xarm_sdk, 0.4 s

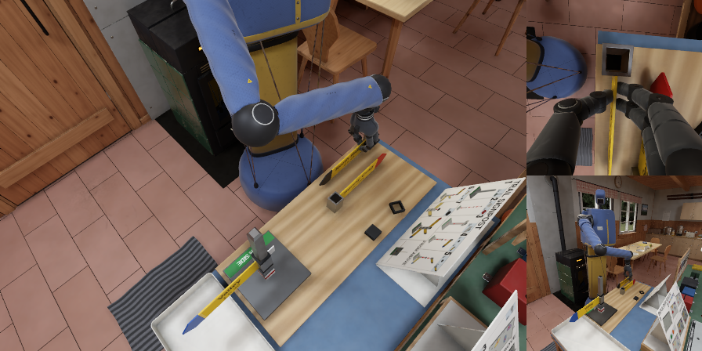R 460 229 833, -1 12 -99, 91 42 5, 0, tips 0 -11 176, 15 10 178, -15 9 178. Base. Camera 1137 -293 1922, -52 8 -85, 30 95 -10
arm.set_servo_cartesian([460.4, 229.4, 833.4, 177.4, -6.6, 115.1])
arm.set_gripper_position(0)
arm.move_thumb(0.0, -10.5, 175.8)
arm.move_index(15.2, 9.6, 177.6)
arm.move_middle(-15.2, 9.5, 177.7)
base.move(0.0, 0.0, 0.0)

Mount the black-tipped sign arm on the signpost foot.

arm.set_servo_cartesian([460.4, 229.1, 851.3, 177.4, -6.6, 115.1])
arm.move_thumb(0.0, 15.2, 160.9)
arm.move_index(15.2, -10.5, 167.3)
arm.move_middle(-15.2, -10.7, 167.4)
